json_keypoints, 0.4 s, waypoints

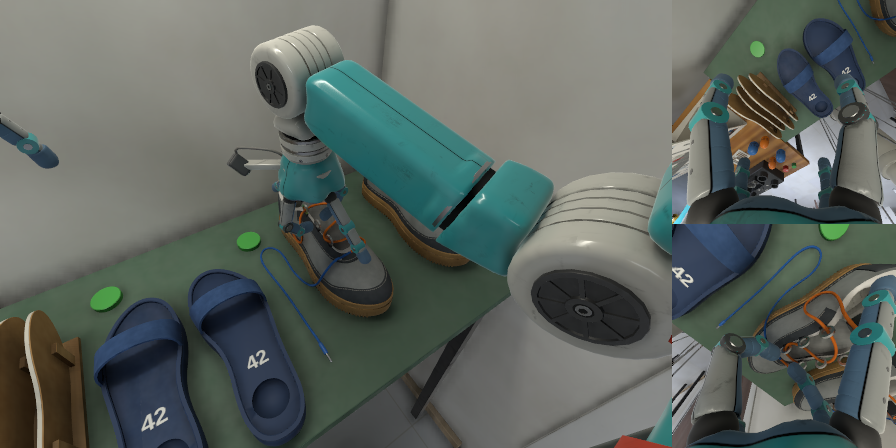R 427 -220 137, 1 -6 -100, 11 -99 6, 16, tips 0 -14 111, 96 0 108, 0 15 111, -96 0 109. L 480 88 312, 0 0 -100, 0 -100 0, 126, tips 0 73 123, 73 0 123, 0 -73 123, -73 0 123. Base. Head -36 44. Camera 143 -48 462, 58 -42 -70, -59 -81 0
{"right": {"points": [425.0, -213.6, 256.5, 424.6, -202.6, 135.7, 428.5, -237.9, 137.7], "thumb": [0.0, -14.3, 111.2], "index": [96.4, 0.0, 108.4], "middle": [0.0, 14.7, 110.7], "ring": [-95.9, 0.0, 108.9]}, "left": {"points": [480.2, 88.1, 431.7, 479.8, 15.1, 311.7, 479.8, 161.2, 311.7], "thumb": [0.0, 72.7, 123.1], "index": [72.8, 0.0, 123.1], "middle": [0.0, -72.8, 123.1], "ring": [-72.8, 0.0, 123.1]}, "base": [0.0, 0.0, 0.000], "head": [-0.629, 0.775]}

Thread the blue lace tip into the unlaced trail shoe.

{"right": {"points": [310.8, -157.3, 217.8, 311.8, -138.7, 97.9, 310.5, -174.8, 97.7], "thumb": [0.0, -14.2, 111.2], "index": [96.4, 0.0, 108.5], "middle": [0.0, 15.1, 111.1], "ring": [-95.8, 0.0, 109.2]}, "left": {"points": [479.6, 88.2, 432.1, 479.5, 15.2, 312.1, 479.4, 161.3, 312.1]}}
